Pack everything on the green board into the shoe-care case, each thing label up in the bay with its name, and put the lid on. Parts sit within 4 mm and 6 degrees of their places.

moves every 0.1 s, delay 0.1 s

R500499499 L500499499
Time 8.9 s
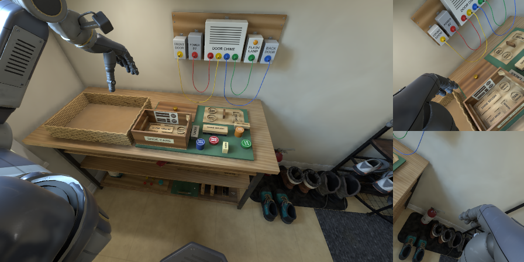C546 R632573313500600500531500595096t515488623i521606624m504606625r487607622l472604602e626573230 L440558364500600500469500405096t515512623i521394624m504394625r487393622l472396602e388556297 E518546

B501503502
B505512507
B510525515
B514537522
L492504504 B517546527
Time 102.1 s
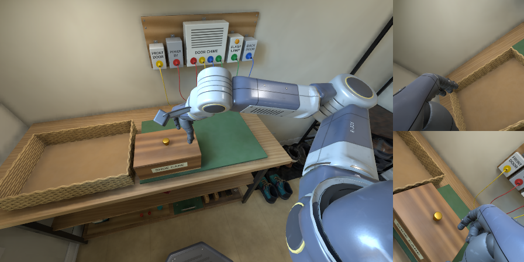C546 R488590334500600500445500584039t515510624i515584625m507543574r490540566l479539559e581551322 L374557307500600500529500404096t515512623i521394624m504394625r487393622l472396602e370554222 E483546

done
